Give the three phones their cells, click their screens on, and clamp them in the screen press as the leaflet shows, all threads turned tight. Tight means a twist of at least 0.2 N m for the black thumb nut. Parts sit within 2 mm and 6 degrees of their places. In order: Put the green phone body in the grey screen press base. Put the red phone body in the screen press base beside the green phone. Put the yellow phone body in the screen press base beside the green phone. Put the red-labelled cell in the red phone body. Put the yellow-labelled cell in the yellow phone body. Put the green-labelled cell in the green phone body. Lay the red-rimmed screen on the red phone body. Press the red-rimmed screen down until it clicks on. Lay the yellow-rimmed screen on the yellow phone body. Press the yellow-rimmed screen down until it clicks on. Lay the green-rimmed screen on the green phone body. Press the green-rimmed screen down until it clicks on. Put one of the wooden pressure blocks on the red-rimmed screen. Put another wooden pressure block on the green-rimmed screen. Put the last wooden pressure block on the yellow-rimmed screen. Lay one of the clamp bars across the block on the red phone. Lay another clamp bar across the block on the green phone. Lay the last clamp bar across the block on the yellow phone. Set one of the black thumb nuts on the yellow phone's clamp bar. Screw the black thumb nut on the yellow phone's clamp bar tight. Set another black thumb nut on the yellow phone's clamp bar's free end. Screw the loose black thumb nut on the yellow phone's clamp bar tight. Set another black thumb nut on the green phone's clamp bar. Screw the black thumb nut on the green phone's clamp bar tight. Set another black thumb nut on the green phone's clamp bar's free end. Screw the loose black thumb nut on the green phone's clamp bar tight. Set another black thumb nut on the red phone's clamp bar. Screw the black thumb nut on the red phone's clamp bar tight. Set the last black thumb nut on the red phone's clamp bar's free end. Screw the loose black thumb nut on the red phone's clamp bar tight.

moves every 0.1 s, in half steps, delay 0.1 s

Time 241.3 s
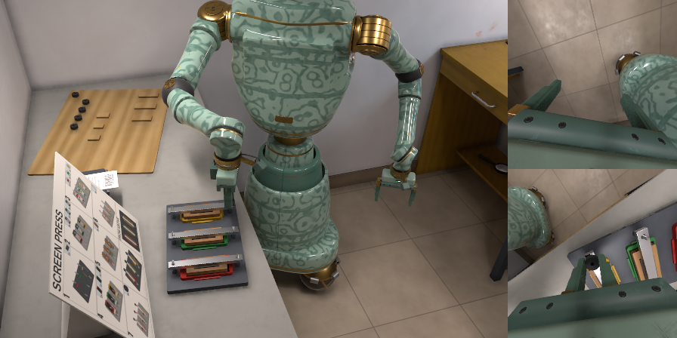C538 R487724504499600499480499402024e450675566 L631807597499600499403500524110e638699647

R502498501499614497500
R502498501499614497500
R502498501498614499500
R502498501498614499500
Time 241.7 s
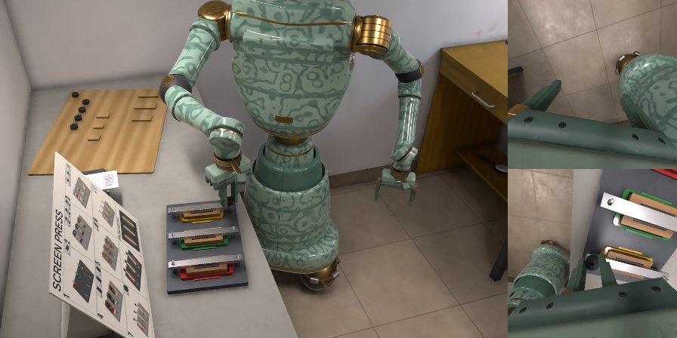C538 R487724504499600499409499458024e448672565 L631807597499600499403500524110e638699647

R502498501498614499500
R502498501498614499500
R502498501501614498500
R502498501499614497500
